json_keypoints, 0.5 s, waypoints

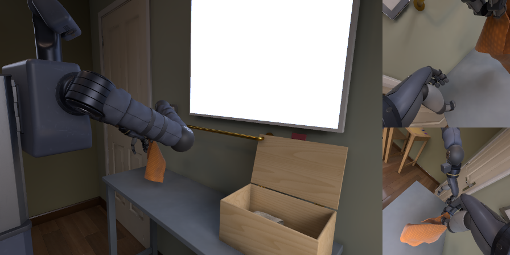R 530 78 254, 13 9 -99, 17 98 11, 0, tips 16 43 123, 21 57 125, 4 56 125, -13 51 122, -27 53 110. L 580 240 153, 6 -2 -100, -94 34 -7, 51, tips 15 -14 124, 21 -80 126, 4 -80 126, -13 -80 121, -28 -82 109. Camera -224 -815 506, 77 62 -15, 63 -77 1
{"right": {"points": [514.1, 67.8, 372.7, 528.3, 68.4, 253.2, 531.8, 88.0, 255.4], "thumb": [16.4, 43.1, 122.7], "index": [21.2, 57.5, 125.5], "middle": [4.3, 55.6, 125.0], "ring": [-12.6, 51.3, 121.7], "little": [-27.1, 53.5, 109.6]}, "left": {"points": [572.8, 242.9, 273.0, 546.9, 252.4, 151.0, 613.5, 228.3, 155.6], "thumb": [14.9, -13.9, 124.4], "index": [21.0, -79.8, 125.6], "middle": [4.1, -79.9, 125.8], "ring": [-13.0, -80.1, 121.3], "little": [-27.8, -82.5, 109.1]}}

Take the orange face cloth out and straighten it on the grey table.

{"right": {"points": [514.6, 59.6, 386.1, 530.6, 66.0, 266.9, 530.7, 85.8, 269.7], "thumb": [16.8, 52.4, 119.2], "index": [20.3, 49.1, 122.4], "middle": [4.4, 53.4, 124.0], "little": [-27.5, 54.0, 109.6]}, "left": {"points": [572.8, 242.7, 273.1, 546.9, 252.2, 151.0, 613.4, 228.1, 155.6], "thumb": [15.0, -14.2, 124.4], "index": [20.9, -79.3, 125.6], "middle": [4.1, -80.0, 125.8], "ring": [-12.9, -79.5, 121.3], "little": [-27.8, -82.7, 109.0]}}
